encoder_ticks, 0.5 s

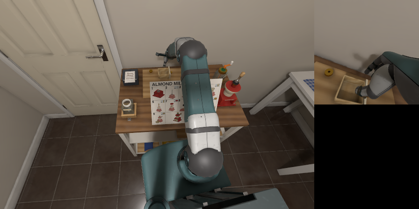R joints 7 59 72 10 20, 788 -59 989, 9 20 -98, 92 -39 0, 25, tips 15 19 124, 15 75 126, 6 44 75. Torso joints 766. Base. Head -12 58. Camera 7 159 1702, 51 -11 -85, -20 -98 0
2124,2720,2863,2166,2278,25,15,19,124,15,75,126,6,44,75,766,0,0,2048,1917,2713

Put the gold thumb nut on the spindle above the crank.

2057,2898,2641,2205,2318,25,15,19,124,15,75,125,6,44,75,766,0,0,2048,1918,2713
